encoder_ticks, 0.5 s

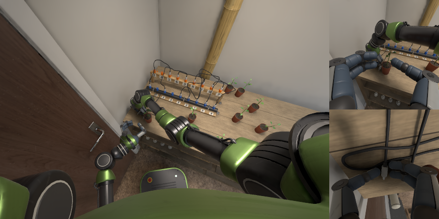R joints -29 35 46 25 -53 145, 596 120 860, -12 -1 -99, -56 -83 7, 17, tips 0 -16 127, 12 18 130, -12 18 131. L joints 7 -39 130 81 -63 12, 409 112 1077, 95 -26 -17, -26 -97 0, 27, tips 0 22 129, 12 -22 130, -12 -22 131. Torso joints 720. Base. Camera 96 -8 1710, 51 -7 -86, -13 -99 0
1714,2447,2572,2327,1450,3702,17,0,-16,127,12,18,130,-12,18,131,2125,1604,3529,2967,1333,2181,27,0,22,129,12,-22,130,-12,-22,131,720,0,0,2048

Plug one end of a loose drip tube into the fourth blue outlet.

1718,2452,2552,2329,1456,3697,24,0,-23,132,12,18,130,-12,18,131,2129,1606,3530,2966,1329,2183,27,0,22,130,12,-22,130,-12,-21,131,719,0,0,2048
